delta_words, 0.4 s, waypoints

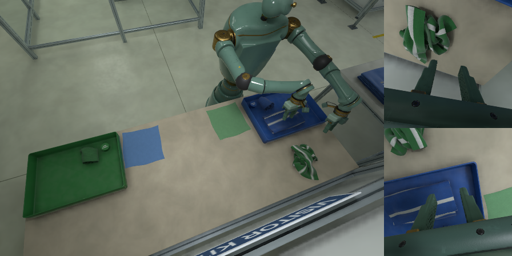R 605 862 528, 8 97 -24, -94 0 -34, 40. L 845 887 461, 4 94 -35, 91 11 40, 37. Base. Camera 1094, 4 89 46, 100 -4 0

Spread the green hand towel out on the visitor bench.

R up 1 L down 100 near 1 tipaway 0
